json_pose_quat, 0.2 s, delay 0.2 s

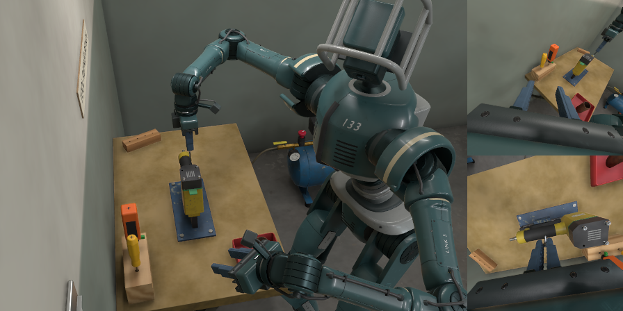R 387 -337 250, 0 0 -100, 26 97 0, 8. L 517 187 333, 34 -80 -49, -92 -40 1, 44. Base. Camera 808 826 1147, -35 -71 -61, -89 45 -1
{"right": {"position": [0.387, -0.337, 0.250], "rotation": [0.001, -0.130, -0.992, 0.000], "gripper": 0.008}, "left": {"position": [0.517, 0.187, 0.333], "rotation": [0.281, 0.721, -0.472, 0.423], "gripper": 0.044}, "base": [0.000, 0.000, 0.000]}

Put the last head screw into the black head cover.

{"right": {"position": [0.434, -0.280, 0.288], "gripper": 0.000}, "left": {"position": [0.517, 0.188, 0.333]}}
